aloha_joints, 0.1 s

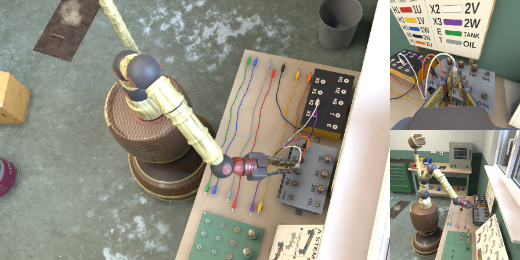R joints 44 11 23 101 90 45 -125, 648 -312 169, 84 18 -50, 20 -98 -1, 12. Torso joints 34. Camera 609 -798 1788, -19 35 -92, 98 9 -17
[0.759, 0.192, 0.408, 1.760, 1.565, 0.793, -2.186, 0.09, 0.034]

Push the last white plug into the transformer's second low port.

[0.750, 0.196, 0.415, 1.756, 1.583, 0.782, -2.201, 0.00, 0.034]
